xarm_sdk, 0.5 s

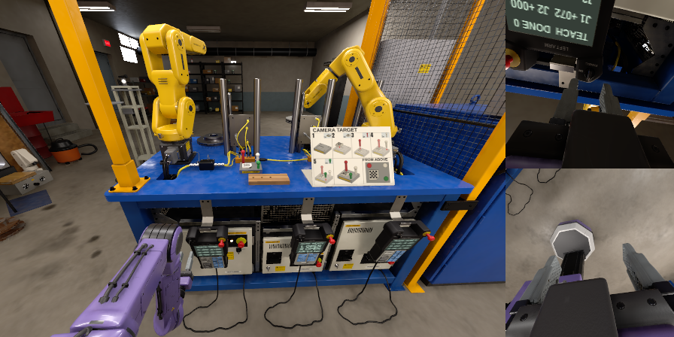R 429 -270 1197, 0 0 -100, 1 -100 0, 94. L 462 514 682, 88 44 17, -45 89 0, 34. Base. Camera 133 39 1353, 82 38 -44, 42 -91 0
right.set_servo_cartesian([429.3, -270.0, 1196.7, -180.0, -0.2, 0.5])
right.set_gripper_position(850)
left.set_servo_cartesian([462.2, 513.6, 682.4, -0.6, 80.2, 26.1])
left.set_gripper_position(311)
base.move(0.0, 0.0, 0.0)

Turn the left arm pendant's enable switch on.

right.set_servo_cartesian([429.7, -270.2, 1196.4, -180.0, -0.1, 0.5])
left.set_servo_cartesian([507.4, 535.6, 688.6, -0.6, 80.8, 26.3])
